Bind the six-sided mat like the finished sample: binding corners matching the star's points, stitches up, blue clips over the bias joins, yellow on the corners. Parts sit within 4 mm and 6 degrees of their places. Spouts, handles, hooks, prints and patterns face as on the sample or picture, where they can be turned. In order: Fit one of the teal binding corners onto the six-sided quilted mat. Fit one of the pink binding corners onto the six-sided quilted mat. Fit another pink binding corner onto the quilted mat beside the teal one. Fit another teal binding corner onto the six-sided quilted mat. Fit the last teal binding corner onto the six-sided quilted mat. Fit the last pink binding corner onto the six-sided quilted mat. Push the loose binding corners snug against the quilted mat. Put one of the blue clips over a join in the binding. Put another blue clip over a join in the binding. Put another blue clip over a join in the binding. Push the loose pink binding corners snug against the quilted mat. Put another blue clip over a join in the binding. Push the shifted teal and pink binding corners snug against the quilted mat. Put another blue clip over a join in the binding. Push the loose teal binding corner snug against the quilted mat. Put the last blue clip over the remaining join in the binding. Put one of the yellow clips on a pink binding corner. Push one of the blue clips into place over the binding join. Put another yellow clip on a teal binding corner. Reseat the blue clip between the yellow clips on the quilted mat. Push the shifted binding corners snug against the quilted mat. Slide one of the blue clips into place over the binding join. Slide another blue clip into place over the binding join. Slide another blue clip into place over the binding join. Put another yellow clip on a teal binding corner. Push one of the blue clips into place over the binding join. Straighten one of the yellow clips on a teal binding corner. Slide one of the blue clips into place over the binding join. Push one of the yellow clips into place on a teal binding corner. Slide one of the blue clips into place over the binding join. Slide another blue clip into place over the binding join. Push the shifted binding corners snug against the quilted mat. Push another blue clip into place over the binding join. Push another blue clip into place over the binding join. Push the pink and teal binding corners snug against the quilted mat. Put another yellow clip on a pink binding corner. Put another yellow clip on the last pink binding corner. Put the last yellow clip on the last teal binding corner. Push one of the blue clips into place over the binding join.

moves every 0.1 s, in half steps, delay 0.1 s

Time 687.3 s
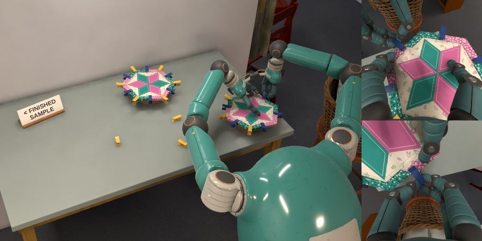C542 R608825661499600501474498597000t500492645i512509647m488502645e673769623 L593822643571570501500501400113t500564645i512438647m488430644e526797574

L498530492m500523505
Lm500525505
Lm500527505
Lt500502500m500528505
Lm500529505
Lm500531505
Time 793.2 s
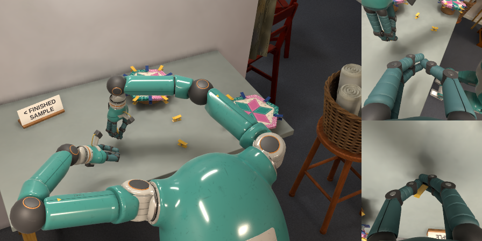C542 R455823596499600500435499424000t500493646i512502646m488510647e530769595 L457813556556557560578487439000t500505645i512497646m488497646e413762449

R499454498
R500478500
R500492500
Rm500491497
hold
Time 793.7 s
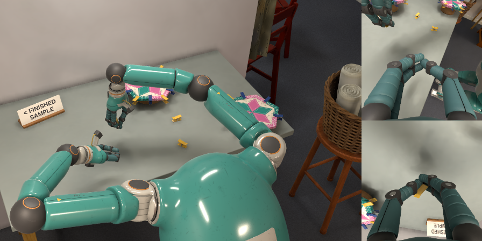C542 R455814596500600500435499424000t500493646i512502646m488510647e530766593 L457813556556557560578487439000t500505645i512497646m488497646e413762449

hold
hold
B498497500
B493489500
B487481500
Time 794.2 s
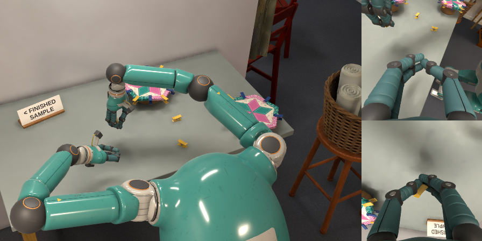C542 R456814595500600500435500424000t500493646i512502646m488510648e530766593 L458814556556557560578487439000t500505645i512497646m488497646e413762449

B483475499
B482475499
B485479499
B491487500
hold
